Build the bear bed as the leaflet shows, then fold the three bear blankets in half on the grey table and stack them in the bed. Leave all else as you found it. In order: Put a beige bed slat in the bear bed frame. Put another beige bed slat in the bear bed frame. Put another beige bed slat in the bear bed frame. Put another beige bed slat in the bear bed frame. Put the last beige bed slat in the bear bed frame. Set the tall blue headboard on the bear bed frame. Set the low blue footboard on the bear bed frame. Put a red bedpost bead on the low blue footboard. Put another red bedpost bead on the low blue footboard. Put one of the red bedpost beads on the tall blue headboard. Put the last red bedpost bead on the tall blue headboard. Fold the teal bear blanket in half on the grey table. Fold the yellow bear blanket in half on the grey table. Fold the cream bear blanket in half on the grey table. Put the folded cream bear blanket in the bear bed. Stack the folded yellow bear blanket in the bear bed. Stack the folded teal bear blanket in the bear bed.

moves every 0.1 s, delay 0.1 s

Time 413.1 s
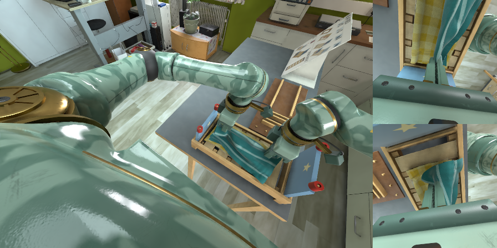C556 R569607295500600500441500420003e615549238 L537607318500600500441500420003e469557345 E537556

R509512512 L509512513
R509512512 L508511512
R508511511 L507511511
R506509510 L506509510
R504506507 L505506507
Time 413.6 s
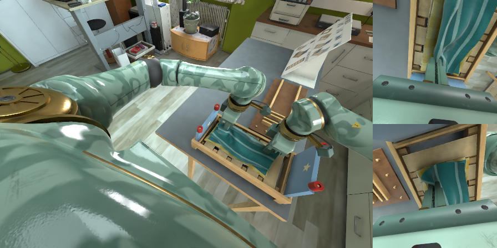C556 R574614301500600500441500420003e613552240 L542614325500600500441500420003e471562343 E537556

R503503504 L503503504
L501501501
R500500500
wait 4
R500499499
hold
R500499499
hold
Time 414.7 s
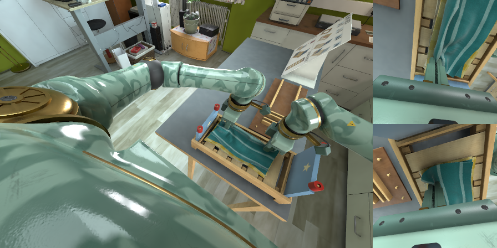C556 R575615303500600500441500420003e612553241 L543615326501600500441500420003e471563342 E537556

hold
R501499501500500500534 L501499501500500501528
R502498502 L502499502
R502496503 L502496503500500500500
R503493504 L502493504
R503489505 L503489505
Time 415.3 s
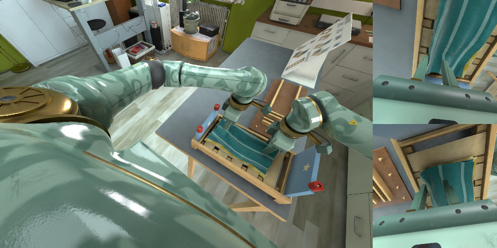C556 R576614304500600500441500420037e612552241 L544614327500600500440500420031e472562342 E537556

R503486504 L504486504
R502484502 L503484503
R501484501 L501483501
R499486500 L499485499
R499488499 L498488498
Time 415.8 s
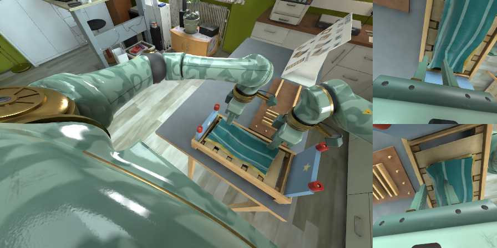C556 R577607306500600500441500420037e613548243 L545607329500600500441500420031e474557343 E537556

R499493498
hold
L500499500
hold
L500499499500500500495
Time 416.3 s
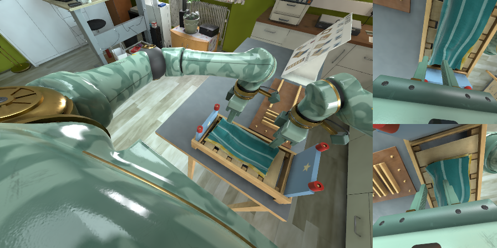C556 R577604305500600500441500420037e613546242 L545604329500600500441500420031e474555344 E537556

L498501498
L496502497500500500495
L491504494
L488505491500500500495
L486506489e488507501
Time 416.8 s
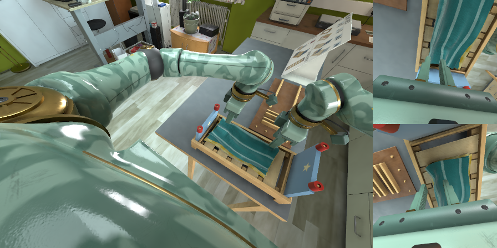C556 R577604305500600500441500420037e613546242 L542606326500600500441500420016e471556345 E537556

L486507489500500500495e489508500
L486507490e488506501
L486507490500500500497e490505501
L488508491
L489510492500500500497
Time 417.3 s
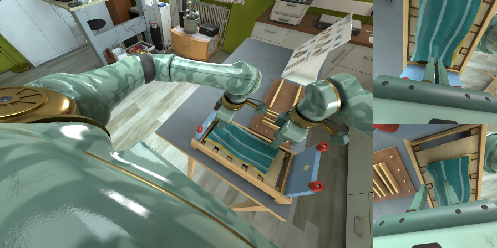C556 R577604305500600500441500420037e613546242 L535609321501600500441500420005e466559345 E537556

L492514494
L495516496
L497517498
L498517499
L499512499
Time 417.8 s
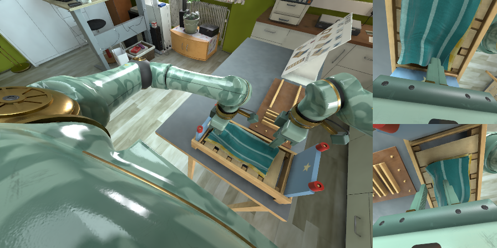C556 R577604305500600500441500420037e613546242 L532617319500600500441500420000e463564344 E537556

L499507499
L499503499
L498501498
L498500496
L497500495
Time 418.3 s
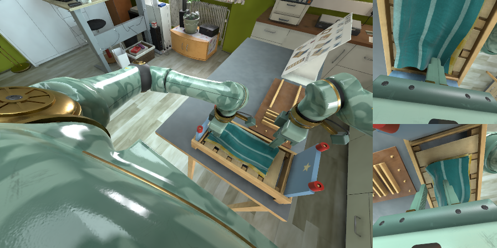C556 R577604305500600500441500420037e613546242 L531620319501600500441500419000e462566343 E537556

L496500495
L496500496
L497500496
L497500496
L498500496
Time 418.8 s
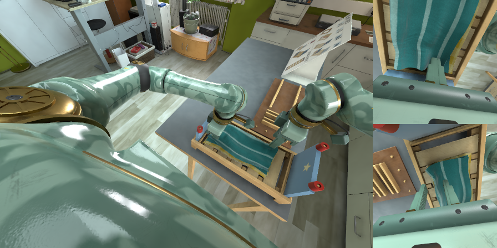C556 R577604305500600500441500420037e613546242 L530620316501600500441500419000e461566343 E537556

L498500497
L499496498
L500492499
L501486500
L503481500
